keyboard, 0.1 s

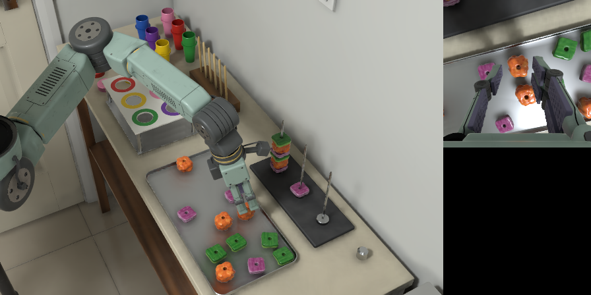R 42 981 842, 24 97 6, 24 0 -97, 44. Base. Camera 1049, 0 70 71, 100 1 0

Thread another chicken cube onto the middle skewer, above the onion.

> a1
